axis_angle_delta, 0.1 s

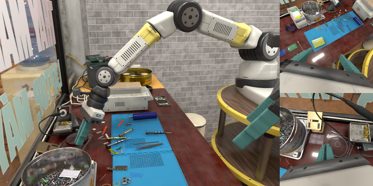R 846 -21 785, 44 17 -88, 39 -92 2, 5. L 434 326 996, 35 -35 -87, -71 -71 0, 110. Camera 717 689 1221, -13 -93 -34, -99 14 -1

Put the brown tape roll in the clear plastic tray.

right position: 0.5 -0.2 -0.4; rotation: -0.27 -0.96 -0.01 3.8; gripper: 0.5
left position: 0.0 0.0 0.0
